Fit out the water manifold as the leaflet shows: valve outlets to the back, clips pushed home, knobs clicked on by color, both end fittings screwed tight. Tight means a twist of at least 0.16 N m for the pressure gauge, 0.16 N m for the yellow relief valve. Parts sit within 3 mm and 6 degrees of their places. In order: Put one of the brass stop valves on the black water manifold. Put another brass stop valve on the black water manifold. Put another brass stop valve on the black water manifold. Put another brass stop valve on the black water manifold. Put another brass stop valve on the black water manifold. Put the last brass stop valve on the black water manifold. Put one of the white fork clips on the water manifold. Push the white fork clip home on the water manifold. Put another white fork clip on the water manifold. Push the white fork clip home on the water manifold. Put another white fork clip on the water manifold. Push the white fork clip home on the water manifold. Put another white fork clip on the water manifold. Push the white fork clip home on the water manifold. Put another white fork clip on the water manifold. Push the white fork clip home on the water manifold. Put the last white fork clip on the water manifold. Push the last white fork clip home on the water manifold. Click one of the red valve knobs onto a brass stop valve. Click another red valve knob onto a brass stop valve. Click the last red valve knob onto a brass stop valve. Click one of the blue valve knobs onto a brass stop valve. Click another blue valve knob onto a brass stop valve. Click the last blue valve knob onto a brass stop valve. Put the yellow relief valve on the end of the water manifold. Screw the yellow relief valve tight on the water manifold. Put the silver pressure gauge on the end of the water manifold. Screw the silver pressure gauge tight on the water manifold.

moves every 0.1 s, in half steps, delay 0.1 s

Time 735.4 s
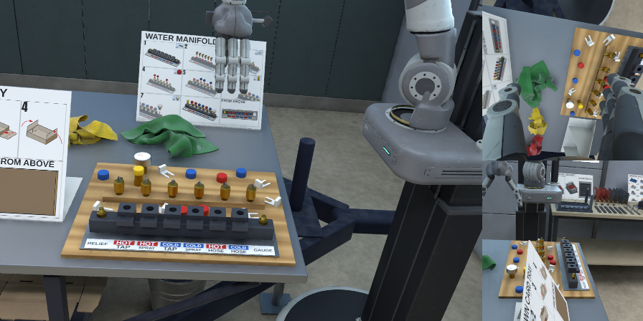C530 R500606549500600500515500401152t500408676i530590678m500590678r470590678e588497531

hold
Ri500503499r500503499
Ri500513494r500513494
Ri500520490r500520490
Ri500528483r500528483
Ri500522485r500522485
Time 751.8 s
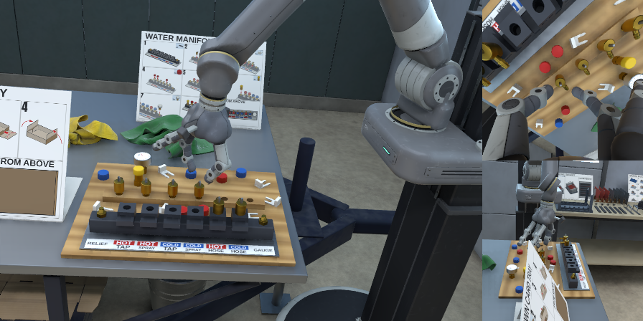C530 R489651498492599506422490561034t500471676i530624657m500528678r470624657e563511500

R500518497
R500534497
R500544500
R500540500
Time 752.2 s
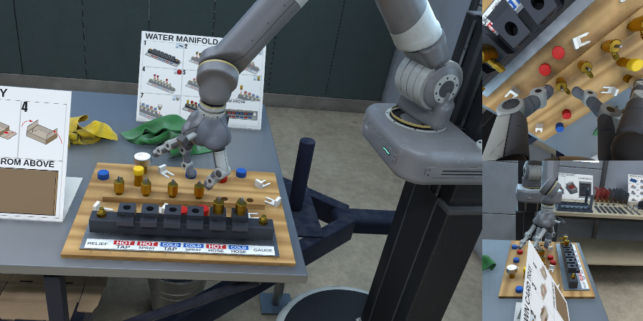C530 R489657498492599506422490561034t500471676i530624657m500528678r470624657e560513499

R500526500t500505500m500495500
R500512500
R500506500t500505500m500494500
Rt500505500m500494500
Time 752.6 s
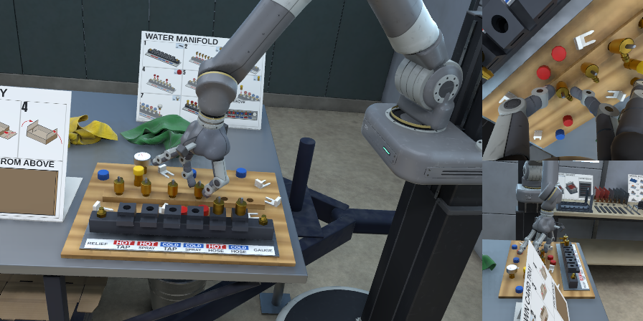C530 R489662498492599506422490561027t500474676i530624657m500524678r470624657e557516498

Rt500505500m500494500
Rt500501500m500499500
Rt500504498i500499501m500493497r500499501
Rt500508496i500495504m500486494r500495504
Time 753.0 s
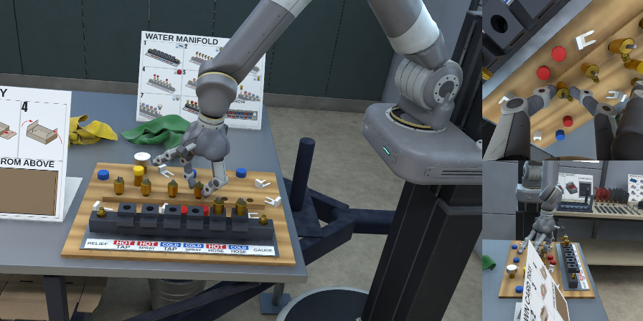C530 R489662498492599506422490561022t500476676i530624657m500522679r470624657e557516498

Rt500512495i500493506m500481492r500493506
R501496502i500493506m500483493r500493506
R501482502i500492506r500492506e509490508
R499462498i500492506r500492506e520482509
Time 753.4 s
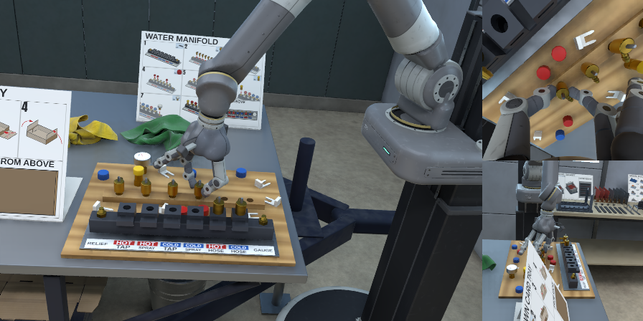C530 R489662498492599506422490561019t500477675i530618663m500520678r470618663e557516498

R498432488i500492506m500483494r500492506e538470506
R502414473502500499500i500492505r500492505e547464501
R501424440
R499450412i500497502r500497502
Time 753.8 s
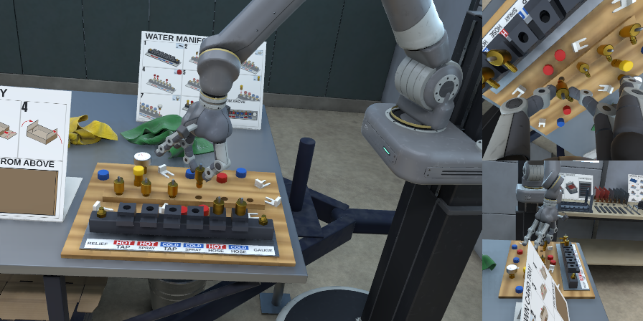C530 R489647494491599507422489561019t500477675i530607671m500520678r470607671e564510499

R498478392i500496502r500496502
R499494390
R501508418
R500512449i500497501r500497501
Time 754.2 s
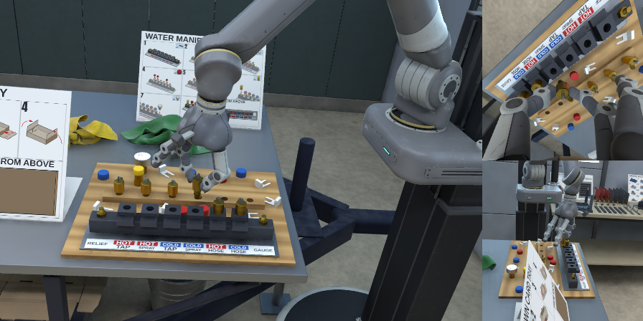C530 R489642471492599507422489561019t500477675i530602673m500520678r470602673e567511491

R500510477i500496502r500496502
hold
Ri500496502r500496502
hold
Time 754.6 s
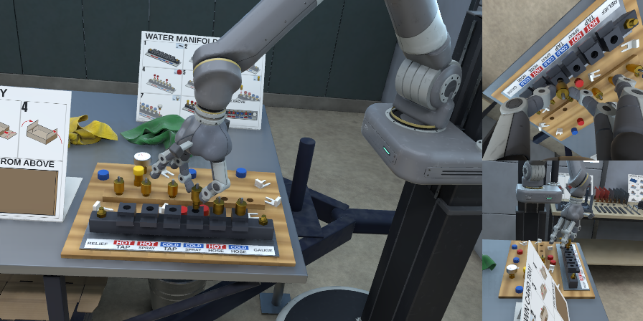C530 R489644467492599507422489561019t500477675i530598675m500520678r470598675e566513487

hold
R500504500
R497508500502500499500
R497510500i500498500r500498500
R500510500
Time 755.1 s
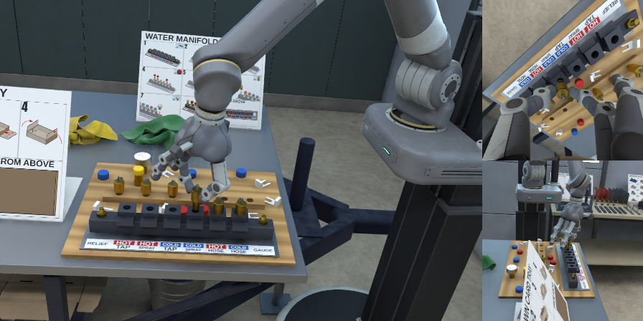C530 R489645467493599507422490561019t500477675i530596676m500520678r470596676e566513487

R500510500
R500510500
R500510500
R501510502
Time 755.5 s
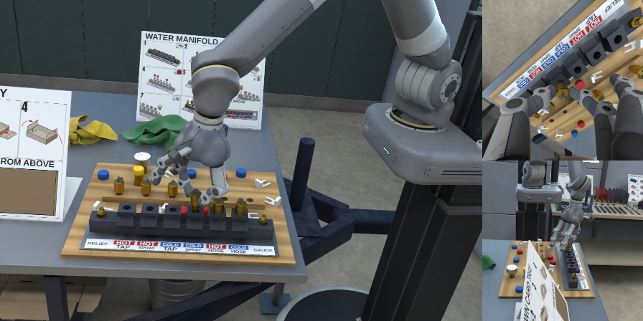C530 R488648467493599508421489561019t500477675i530594676m500520678r470594676e565515486

R501510502
R500512500
R500512500
R500510500m500484494
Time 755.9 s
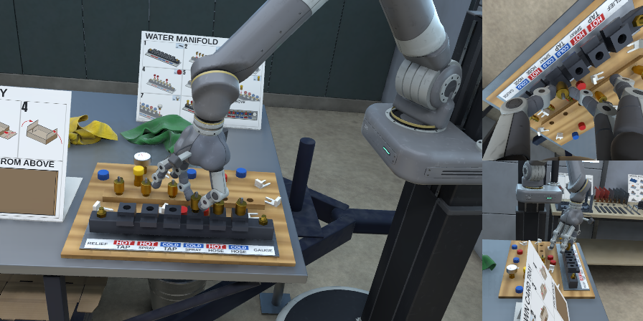C530 R489650467493599508422490561019t500477675i530594676m500520678r470594676e563516486

R500508500t500505499m500492498
R500506500t500499500m500500501
Rt500498500m500501500
Rt500497500m500503500
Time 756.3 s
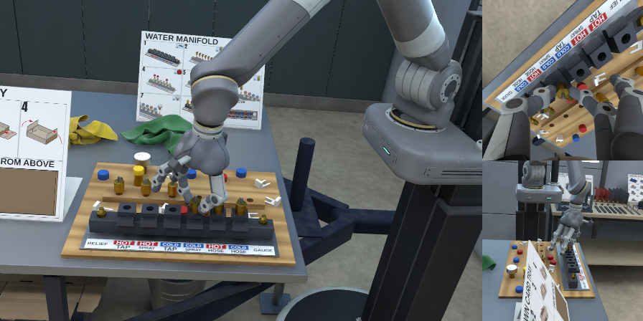C530 R488652467493599508422490561021t500477676i530594676m500520678r470594676e563517485

Rt500497500m500503499
Ri500502499r500502499
Rt500499500i500511495m500502500r500511495
R500490500t500499500i500516491m500502500r500516491
R500472500i500520488r500520488
R496450511t500497500i500519487m500503500r500519487
